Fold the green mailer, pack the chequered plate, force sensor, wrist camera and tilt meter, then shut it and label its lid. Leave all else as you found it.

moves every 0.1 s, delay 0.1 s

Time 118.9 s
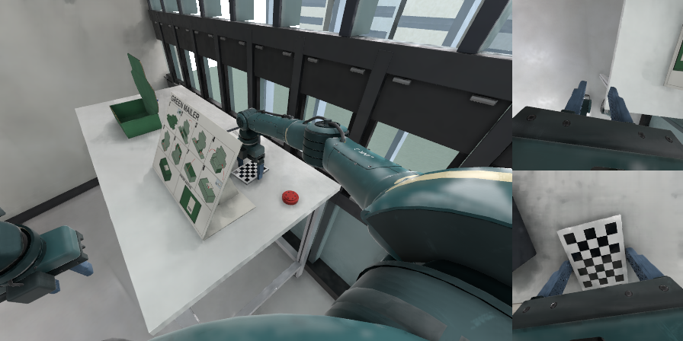C541 R495630402500600500571500429091e536560341 L419597288486597520581499559038e381517224 E465541

R500500500
hold
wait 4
R504482498
R508465495500499500500
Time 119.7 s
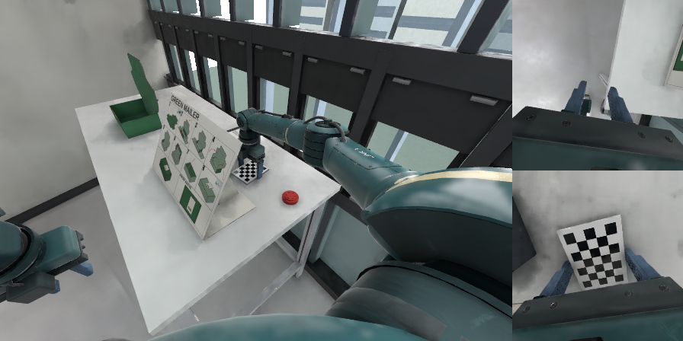C541 R495630402500600500571500429089e536560341 L419597288486597520581499559038e381517223 E465541

R517461486500494500500
R525468474499488500500e555484499
R530474467499485500500e557486495
R531478464499484500500e554488490
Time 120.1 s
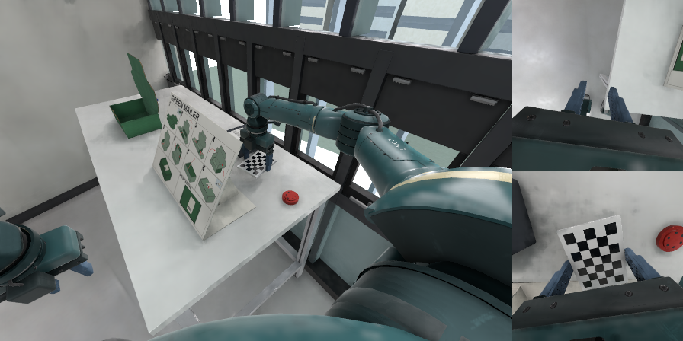C541 R503615394500600500578500438089e553554342 L419597288486597520581499559038e381517223 E465541

R531480463499483500500e551489486
R531480463499481500500
R531480464499477500500
R530479464499473500500
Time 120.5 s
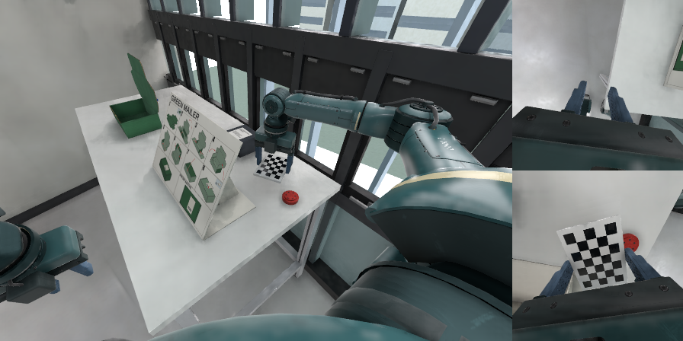C541 R516606378500600500592500461089e575549337 L419597288486597520581499559038e381517223 E465541

R526480468499471500500
R521482470499469500500
R514484468499468500500
R505485464500469500500
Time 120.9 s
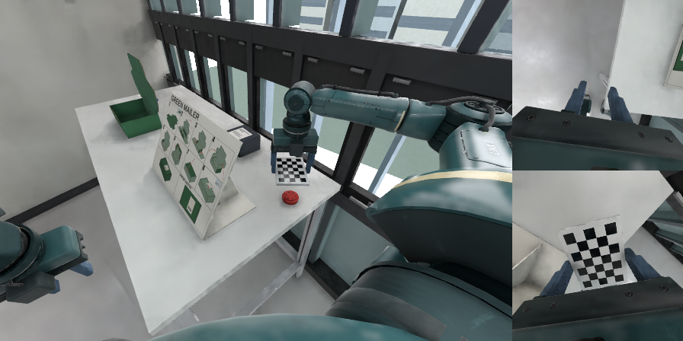C541 R527598365500600500600500503089e590545329 L419597288486597520581499559038e381517223 E465541

R493487459500472499500
R483489456499476500500
R475491456499480500500
R471493458499485500500e483499514
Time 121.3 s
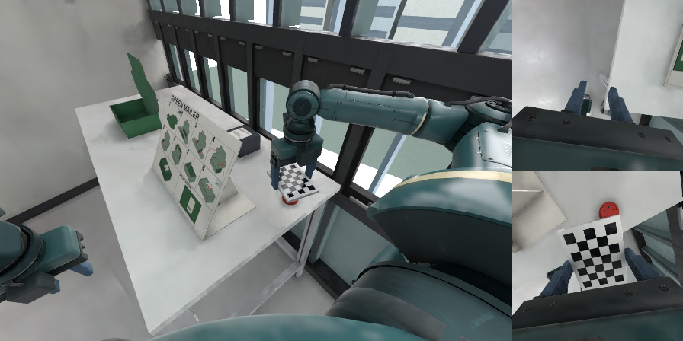C541 R523593347500600500591500541089e595543326 L419597288486597520581499559038e381517223 E465541

R468493460500488500500
R466493462500491500500
R464493464499494500500
R462493467499496500500
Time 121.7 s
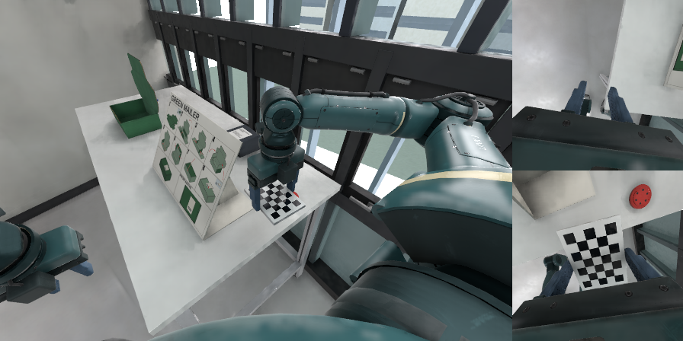C541 R509591330501600501583499556089e585544333 L419597288486597520581499559038e381517224 E465541

R463493471
R468493475
R481496485500500501500
hold
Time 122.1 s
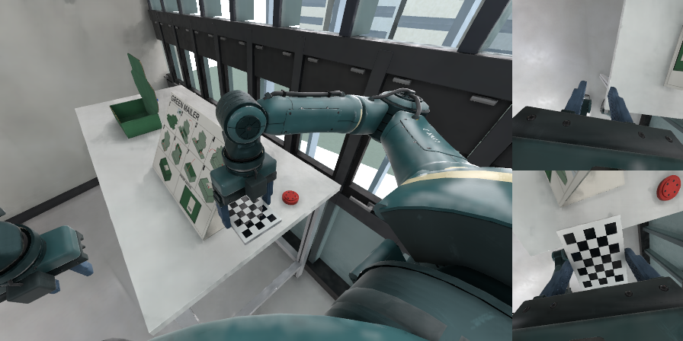C541 R494588318501600500582499558089e566545341 L419597288486597520581499559038e381517224 E465541

hold
hold
R500499500
B499500495
B498500486
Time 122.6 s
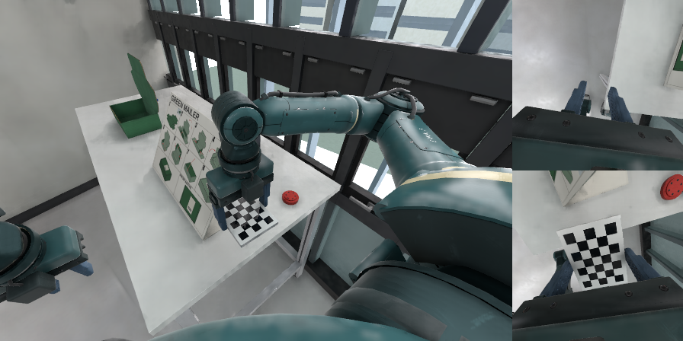C541 R494588318500600500582500558089e564545342 L419597288486597520581499559038e381517224 E465541

B496500475
B494500465
B493499455
B492499447
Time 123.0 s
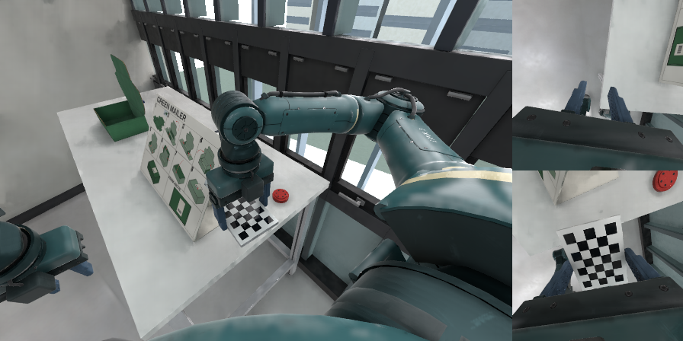C541 R494588318500600500582500558089e564545341 L419597288486597520581499559038e381517223 E465541

R500500500 B491499440
B489499433
B488499427
B488500424
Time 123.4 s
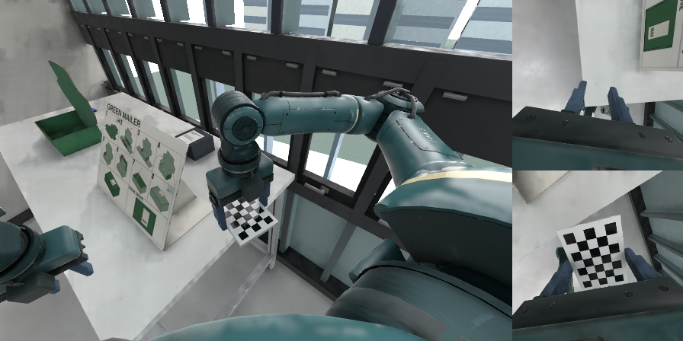C541 R494588318500600500582500558089e564545342 L419597288486597520581499559038e381517224 E465541

B487500420
B487500419
B487499419
B488499420
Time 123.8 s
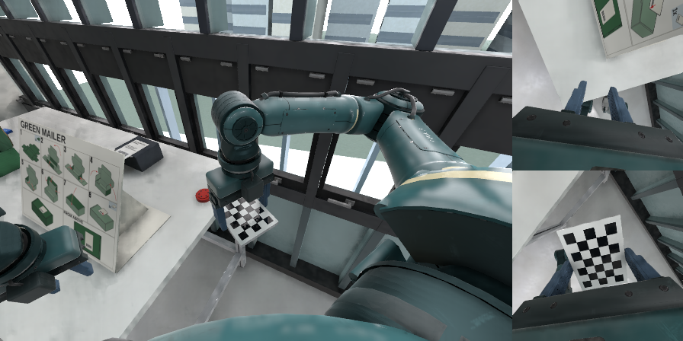C541 R494588318500600500582500558089e564545342 L419597288486597520581499559038e381517224 E465541

B488499423
B488500428
B489500433
B491499439
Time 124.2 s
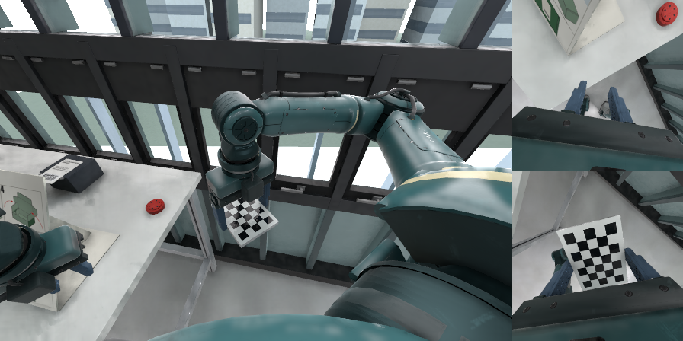C541 R494588318500600500582500558089e563545341 L419597288486597520581500559038e381517223 E465541

B492499446
B493499455
B494500464
B496500473
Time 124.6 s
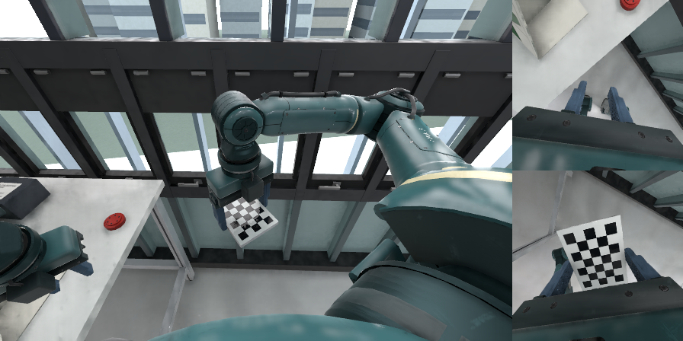C541 R494588318500600500582500558089e563545341 L419597288486597520581500559038e381517223 E465541

B497500484
B499500494
hold
hold
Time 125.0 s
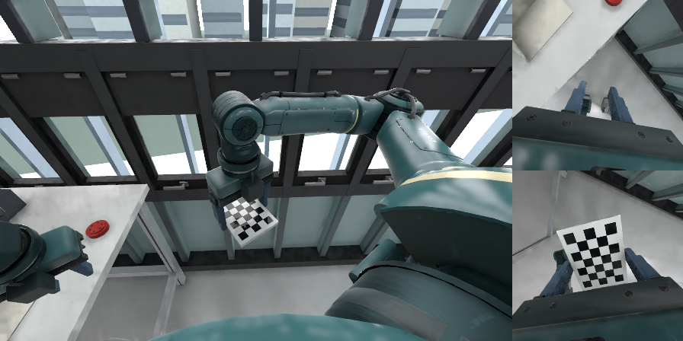C541 R494588318500600500582500558089e563545342 L419597288486597520581500559038e381517224 E465541

hold
hold
E502501
E519502
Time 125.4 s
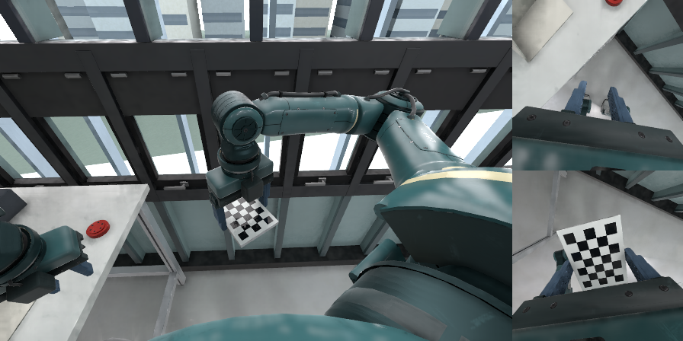C541 R494588318500600500582500558089e563545342 L419597288486597520581499559038e381517224 E465541

E549504
E584506
E613507
E630508
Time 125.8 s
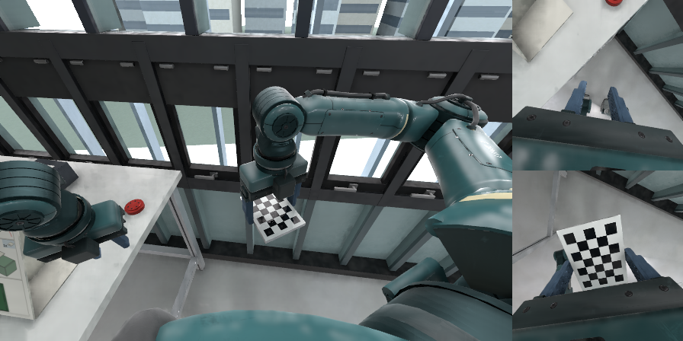C542 R513587317500600500592500538089e587544325 L434597305491597523592499540038e382516250 E478542

E631509
E617508
E589506
E554504
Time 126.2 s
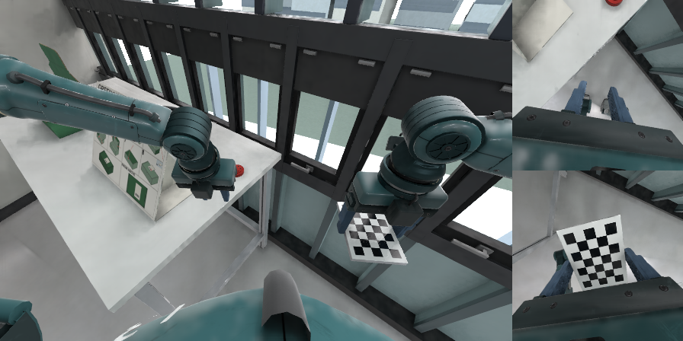C544 R557587299500600500599500485089e624544268 L482596329504597524599499487038e410516308 E509544

hold
hold
hold
hold
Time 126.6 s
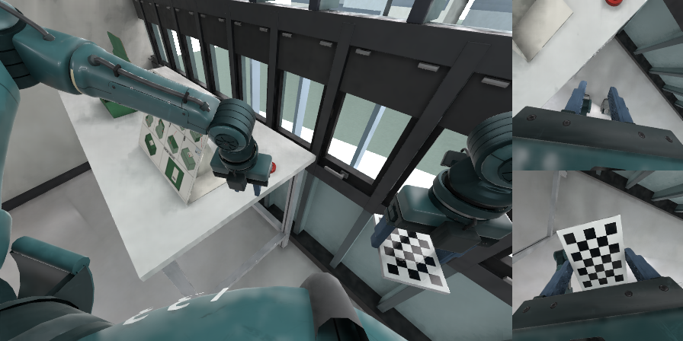C544 R565587291500600500596500472089e628544251 L495596330507597524597499474038e421515320 E516544

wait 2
L505505518500493500513
L511509536500486500528
L515513547501482500500
L515513550501481500531e529510510
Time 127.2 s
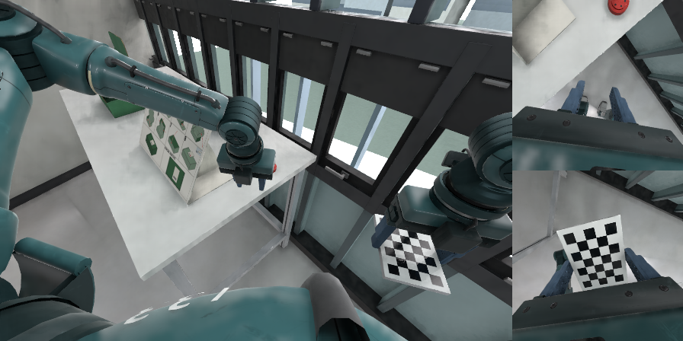C544 R566586291500600500596500472089e628544251 L497598338504597524599500484049e425517322 E516544

L515513551501480500500e531510509
L516513552501480500520e535515509
L516514551501480500500e535518507
L515514551502480500500e539520505
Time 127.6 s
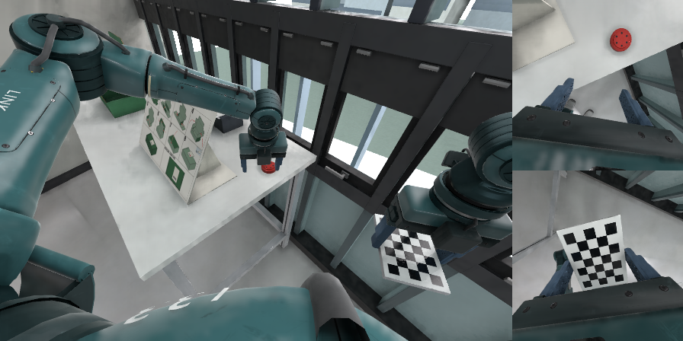C544 R566587291500600500596500472089e628544251 L504604360496597525599500512085e438523326 E516544

L515513549502481500500e541524503
L514514547501483500500e544525499
L510522533501487500500e537526497
L506530517501493500500
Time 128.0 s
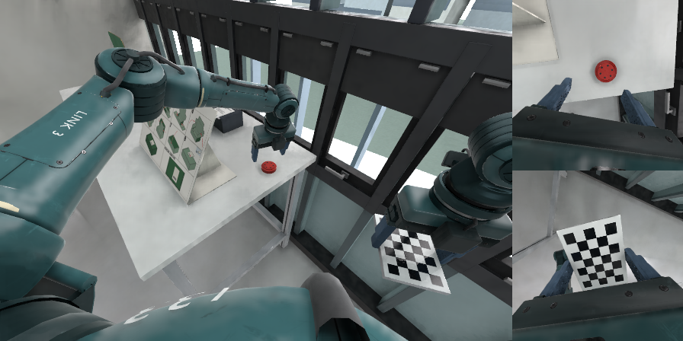C544 R566587291500600500596500472089e628544251 L509610380489596524592501539087e456533327 E516544

L502524507
hold
hold
hold
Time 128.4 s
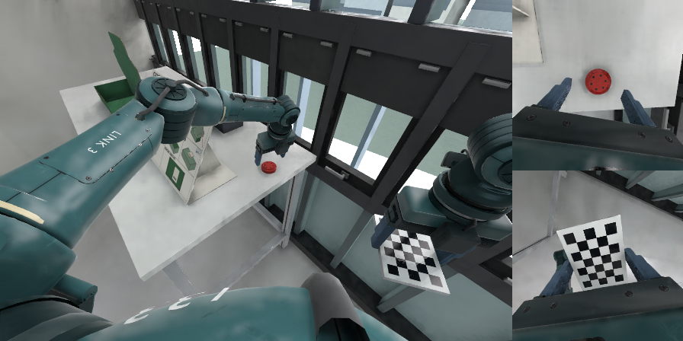C544 R566587291500600500596500472089e628544251 L511619385487596524589501545087e463541326 E516544

L500510503501500499500
L500520505
L500524503
L501520502
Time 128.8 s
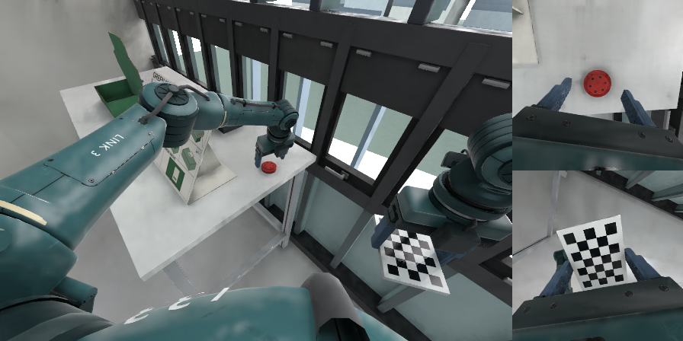C544 R566587291500600500596500472089e628544251 L511623386488596525589500545087e464544326 E516544

L500512500
L500504500
hold
L500500500500500500486
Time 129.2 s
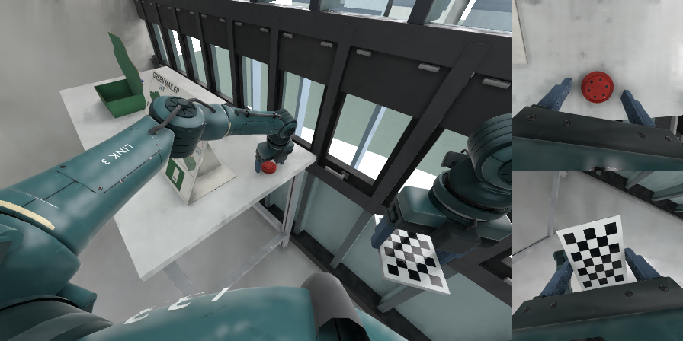C544 R566587291500600500596500472089e628544251 L511629386488596525589500545087e466548325 E516544

hold
hold
hold
L500500500500500500486
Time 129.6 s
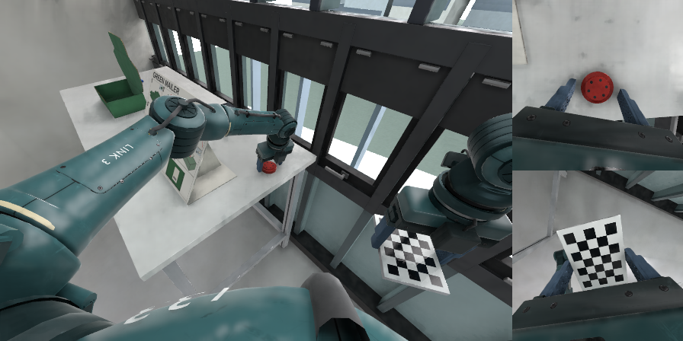C544 R566587291500600500596500472089e628544251 L511629386488596525589500545073e466548325 E516544

hold
hold
hold
L500500500500500500486
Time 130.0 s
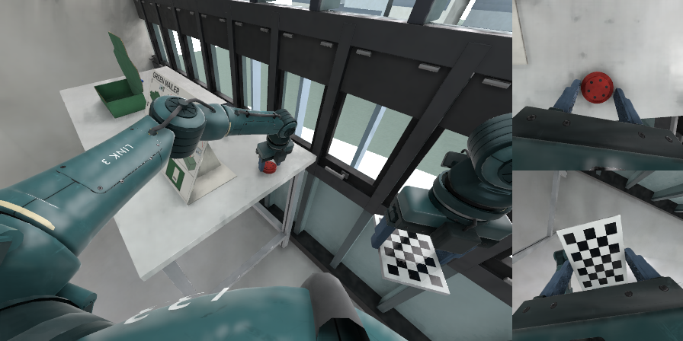C544 R566587291500600500596500472089e628544251 L511629386488596525589500545059e466548325 E516544

hold
hold
hold
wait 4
L500483499
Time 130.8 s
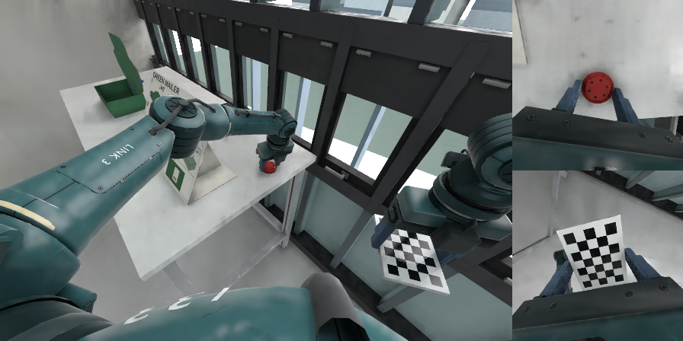C544 R566587291500600500596500472089e628544251 L511629386488596525589500545054e466548325 E516544

L500466497
Re501500500 L500459486500504500500e479464506
L499463472500508500500
L498471459500512500500
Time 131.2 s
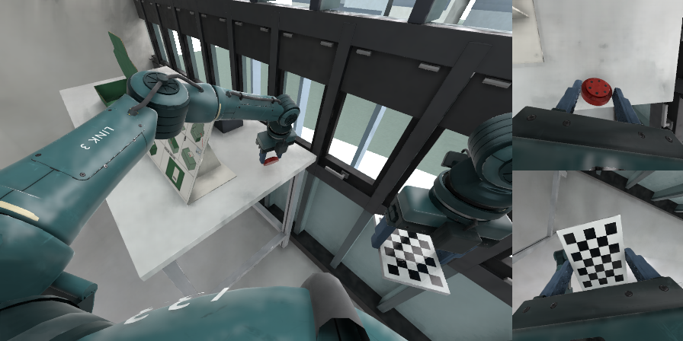C544 R566587291500600500596500472089e628543251 L511615382489596526591499541054e461539327 E516544

L498478452500514500500
L497481448500515501500e473472497
L496483451499514501500
L496490469499509500500
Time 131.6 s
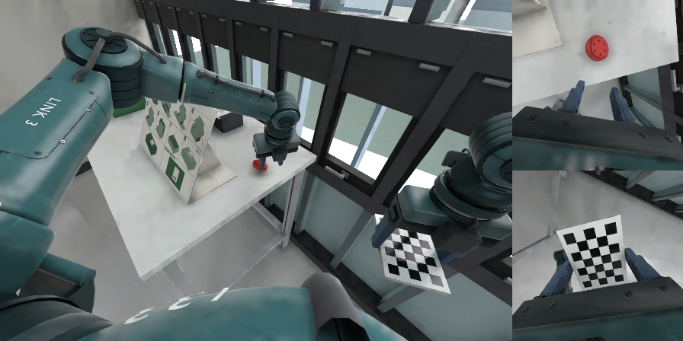C544 R566586291500600500596500472089e628543251 L510605362495596528598499522045e448525327 E516544

hold
hold
hold
hold
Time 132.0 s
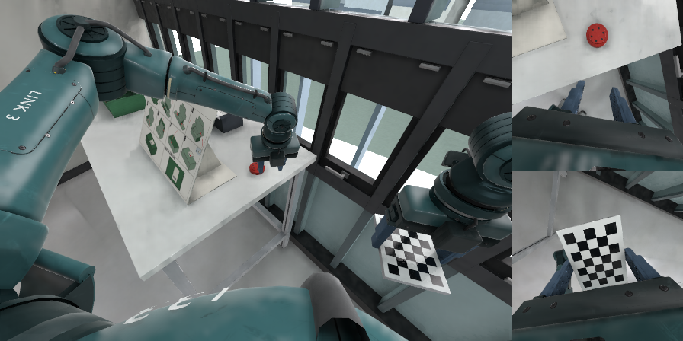C544 R566586291500600500596500472089e628543251 L509604357496596528599499517045e444522326 E516544

hold
L494505516499491500513
L489509532499483500527
L487512541498478499500
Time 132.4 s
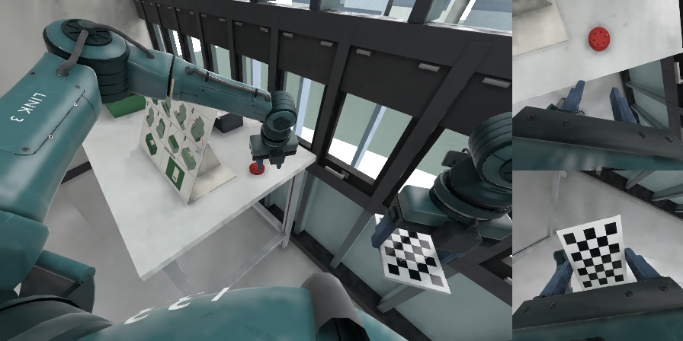C544 R566586291500600500596500472089e628543251 L508605362494596527597499526050e444523327 E516544

L487512541498478499530
L487514541498478500500
L488516538499479500514
L492524525500486500500e519520500
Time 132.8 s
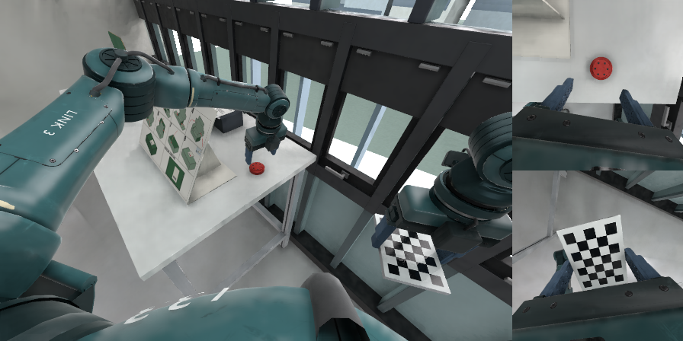C544 R566586291500600500596500472089e628543251 L502611379486597520584500555086e450532328 E516544

L497529512500494500500
L499520504
L500507501
L500500500501500499500
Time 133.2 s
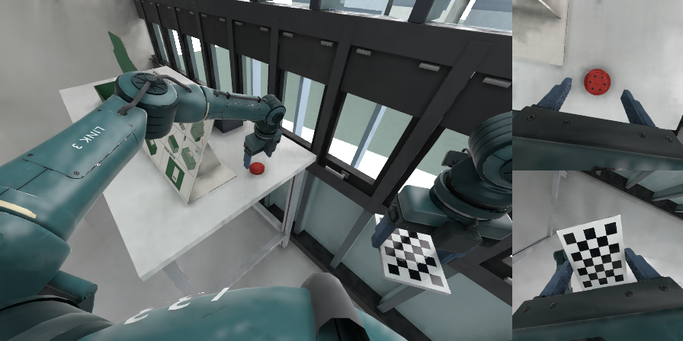C544 R566586291500600500596500472089e628543251 L500620384484597518578501563087e456540328 E516544

hold
hold
L500509502
L499519504
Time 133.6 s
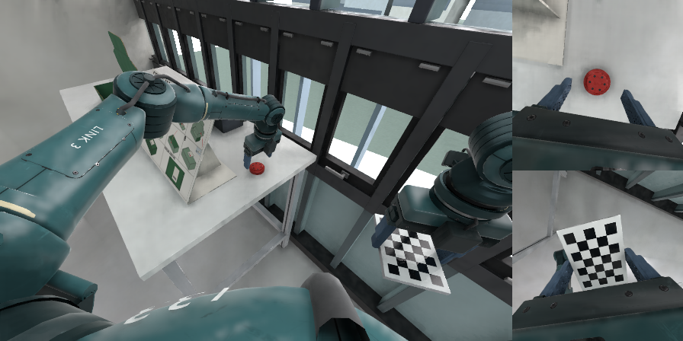C544 R566586291500600500596500472089e628543251 L500620384485597519578500563087e455539328 E516544

L499523503500500501500
L499520501
L499512500
L500504500
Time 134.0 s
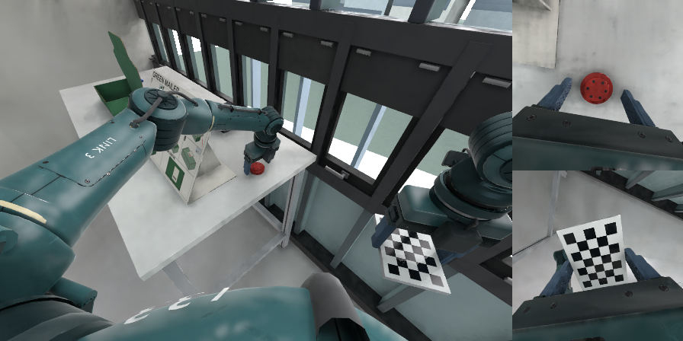C544 R566586291500600500596500472089e628543251 L500629385484597519578501563087e458545327 E516544

hold
L501500500500500500486
L500500500
hold
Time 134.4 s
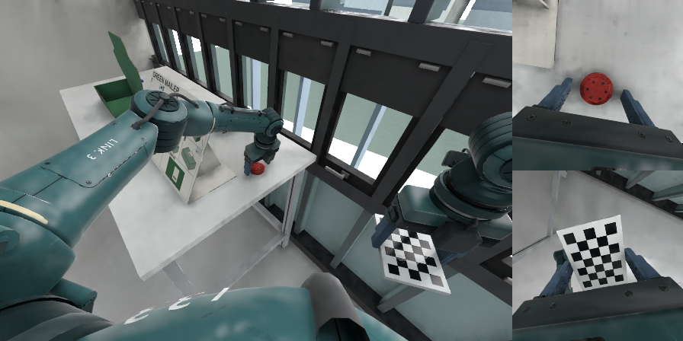C544 R566586291500600500596500472089e628543251 L500629385484597519578500563081e458546327 E516544

hold
L500499500500500500486
hold
hold
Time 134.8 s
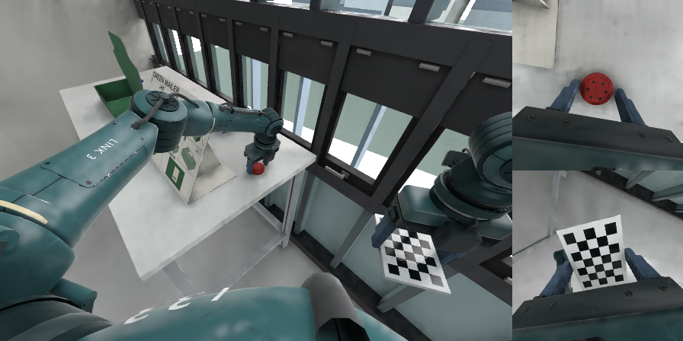C544 R566586291500600500596500472089e628543251 L500629385484597519578501563060e458546327 E516544

hold
L500500500500500500486
hold
hold
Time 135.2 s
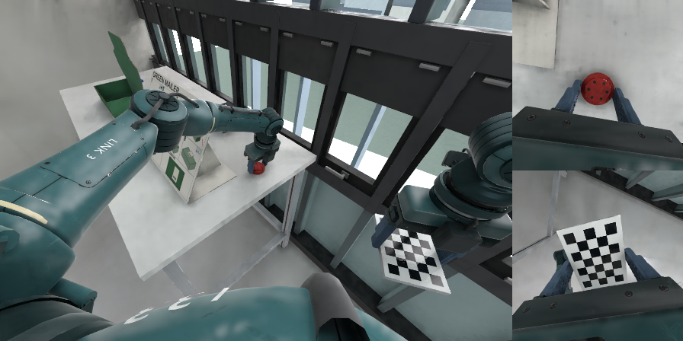C544 R566586291500600500596500472089e628543251 L500629385484597519578501563055e458546327 E516544

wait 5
L501490498
L502479496
L503471493500501500500e491477502
L504471488500504500500e488475501
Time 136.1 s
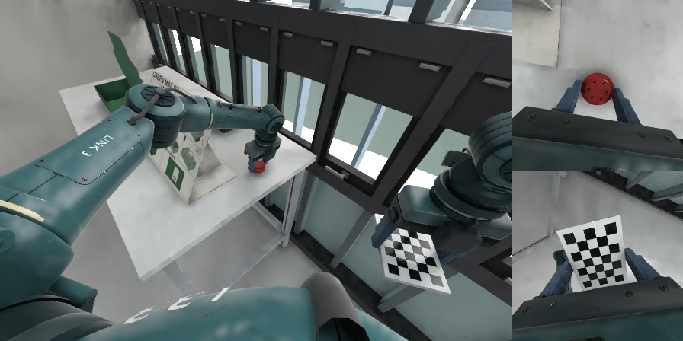C544 R566586291500600500596500472089e628543251 L500625384484597519578500562054e457543327 E516544

L505473475500509500500e481473501
L505477464500514500500e477472500
L505479458500517500500
L505481456499518500500
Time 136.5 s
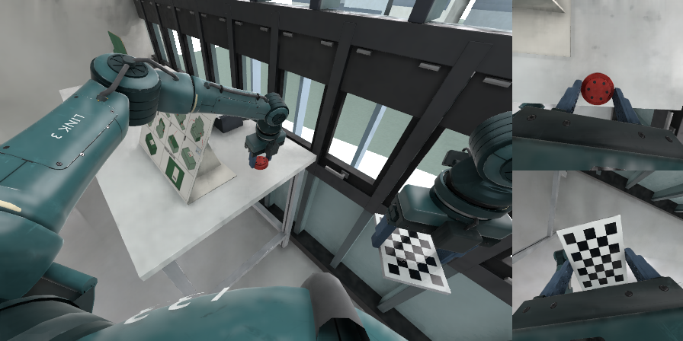C544 R566586291500600500596500472089e628543251 L503614374487597521585500552054e449532328 E516544

L504481456499519500500
L500480457500519501500
L492479459500519501500e476479493
L483478462500519500500e470478490
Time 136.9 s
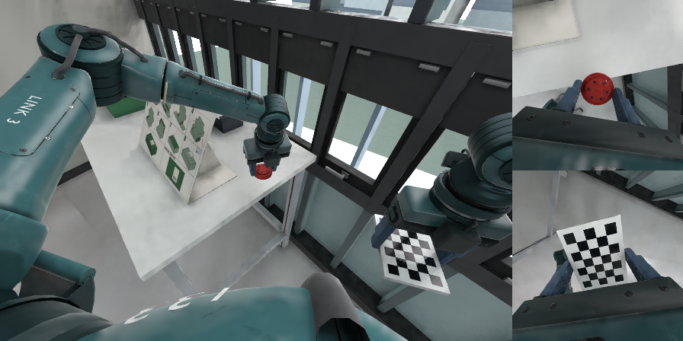C544 R566587291500600500596500472089e628543251 L504606356493597524596500527054e440523326 E516544

L475479467499519500500
L469480471499519501500
L466481473499519501500
L465481474500518500500
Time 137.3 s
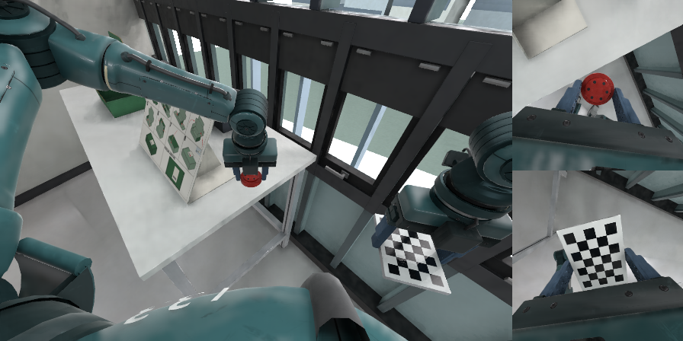C544 R566586291500600500596500472089e628543251 L495596341500597525600500499054e425516321 E516544

L467483476500516500500
L472485480500514501500
L483491488499509501500
hold
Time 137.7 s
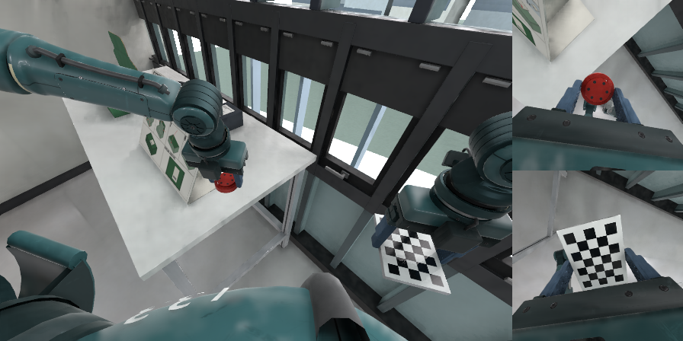C544 R566586291500600500596500472089e628543251 L481589331506597524597500475054e406515312 E516544

hold
hold
hold
hold
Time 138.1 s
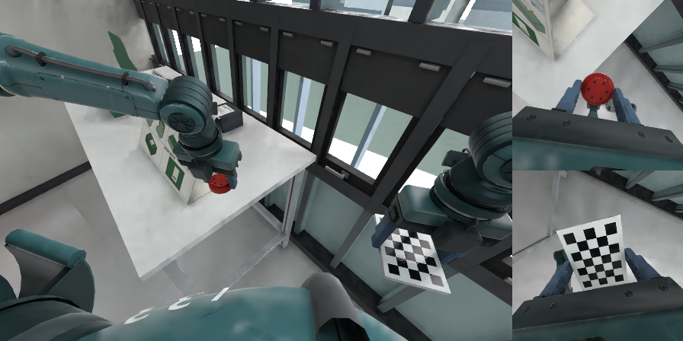C544 R566586291500600500596500472089e628543251 L480588330506597523596500472054e404515311 E516544

hold
L499499501
Le500497499
hold
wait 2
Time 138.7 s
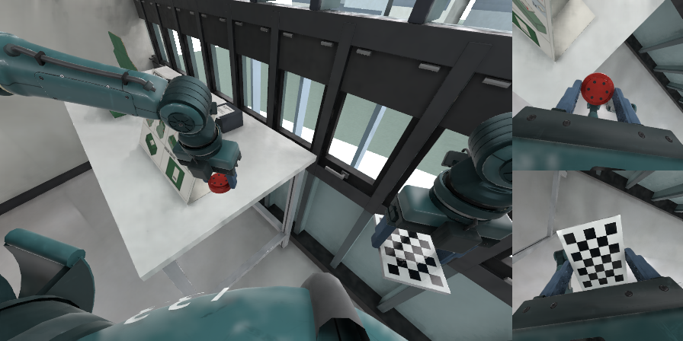C544 R566587291500600500596500472089e628543251 L479588330507597523596500473054e404515310 E516544

B499501499
B496504498
B492508496
B487513494
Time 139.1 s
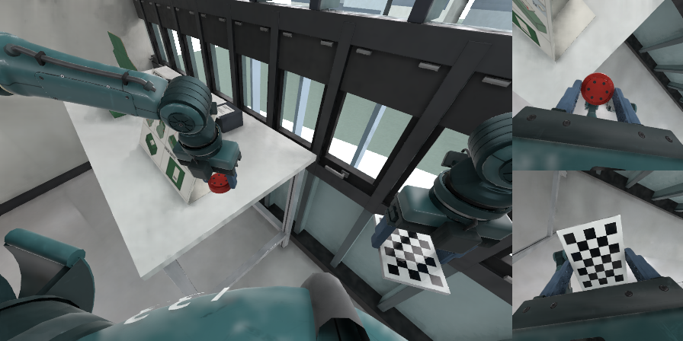C544 R565587291500600500596500472089e628543251 L479588330506597523596500472054e404515310 E516544

B483517491
B479521489
B475524487
B472528485
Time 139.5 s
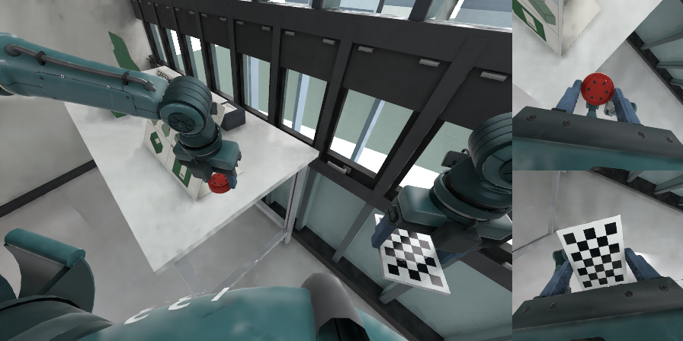C544 R565587291500600500596500472089e629543253 L479588330506597523596500472054e405515311 E516544

B469531483
B467534482
L500500500 B464536481
B463537480
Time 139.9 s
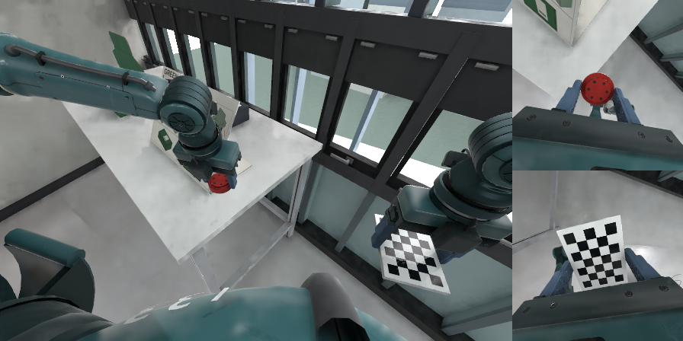C544 R565587291500600500596500472089e630543253 L479588330506597523596500473054e405515311 E516544

B462538479
B462539479
B461539479
B461539480
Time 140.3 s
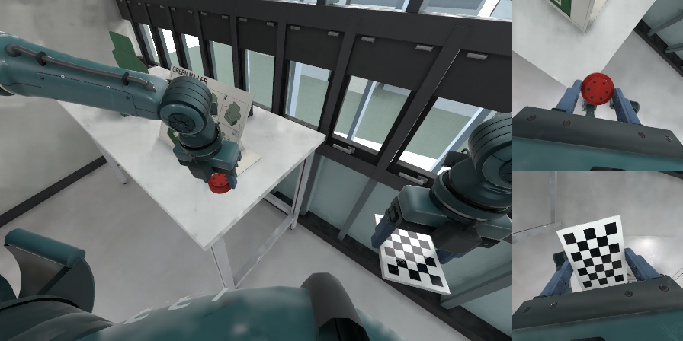C544 R565587291500600500596500472089e630543254 L479588330506597523596500472054e406515311 E516544

B462538480
B464537480
B466535481
B468533483
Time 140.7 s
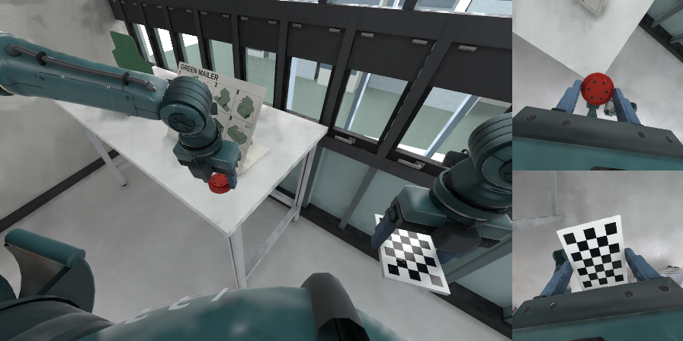C544 R566587291500600500596500472089e630543253 L480588330507597523596500472054e406515311 E516544

B470529485
B473526486
B477523487
B480520489
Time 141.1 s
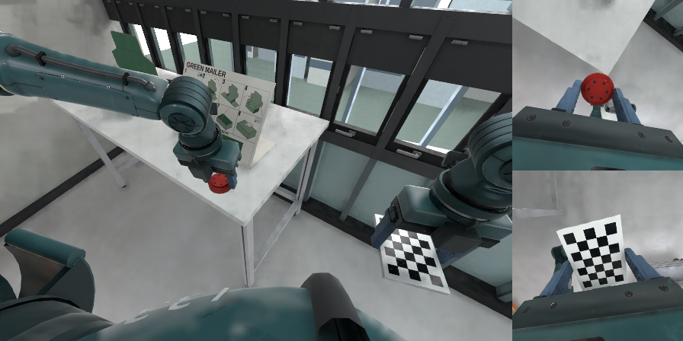C544 R566587291500600500596500472089e629543253 L480588330507597523596500472054e405515311 E516544

B484516492
B488511494
B493507496
hold
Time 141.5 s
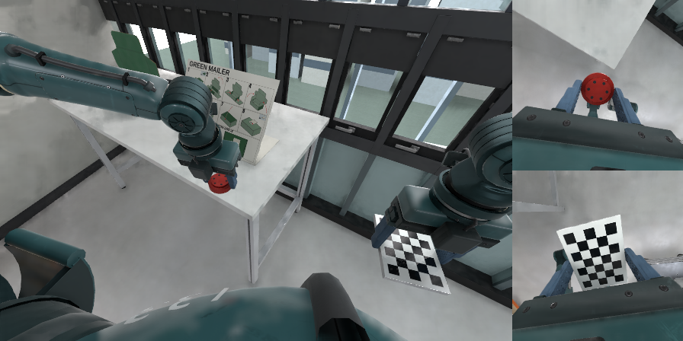C544 R566587291500600500596500472089e628543252 L480588330507597523596500472054e404515311 E516544

B500501500
B501502500
B501503499
B501505499
